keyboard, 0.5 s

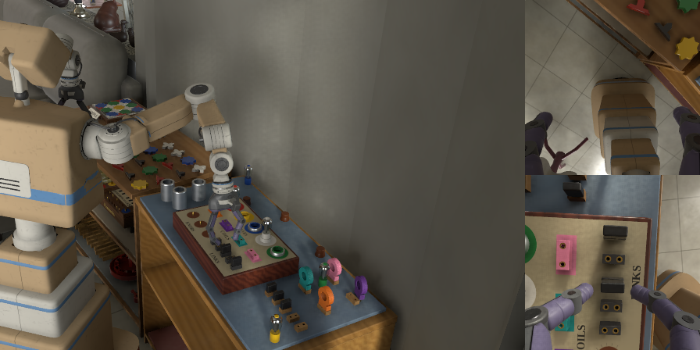R -48 946 1419, 10 98 -18, -87 0 -49, 40, tips 0 -29 146, 0 27 147. L -627 824 1920, 0 100 0, 97 0 -23, 126, tips 0 75 146, 0 -74 147. Base. Camera 1079, 3 46 89, 100 -6 0

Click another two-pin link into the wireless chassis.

R> f24 s1 x16 thumb 0 5 1 index 0 -4 0
